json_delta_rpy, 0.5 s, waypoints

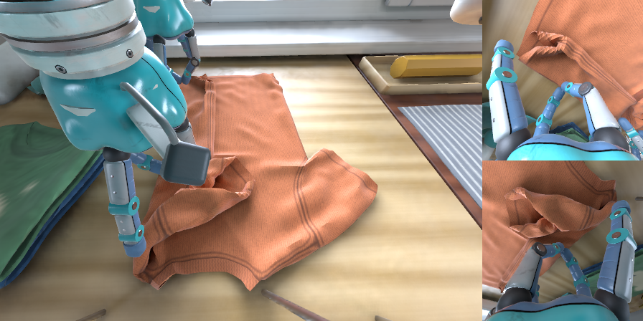R 256 91 64, -1 4 -100, 4 100 4, 0, tips 0 -6 122, 86 0 117, 0 5 121, -87 0 116. L 459 115 55, 0 0 -100, -4 -100 0, 0, tips 0 7 122, 86 0 116, 0 -4 122, -86 0 116. Base. Head 0 56. Camera 148 0 238, 56 0 -83, 0 -100 0

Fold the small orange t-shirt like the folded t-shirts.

{"right": {"position": {"x": 12.4, "y": -72.3, "z": 45.1}, "rotation": {"roll": 0.2, "pitch": -0.1, "yaw": 4.2}, "grip": 0.16, "thumb": {"thumb_x": 0.0, "thumb_y": -11.2, "thumb_z": 1.5}, "index": {"index_x": 10.5, "index_y": 0.0, "index_z": -8.5}, "middle": {"middle_x": 0.0, "middle_y": 11.9, "middle_z": 2.2}, "ring": {"ring_x": -9.2, "ring_y": 0.0, "ring_z": -7.2}}, "left": {"position": {"x": 7.6, "y": -43.4, "z": 44.2}, "rotation": {"roll": 0.5, "pitch": -0.9, "yaw": 4.6}, "grip": 0.15, "thumb": {"thumb_x": 0.0, "thumb_y": 9.0, "thumb_z": 1.0}, "index": {"index_x": 11.0, "index_y": 0.0, "index_z": -8.0}, "middle": {"middle_x": 0.0, "middle_y": -11.3, "middle_z": 1.8}, "ring": {"ring_x": -10.0, "ring_y": 0.0, "ring_z": -7.0}}}
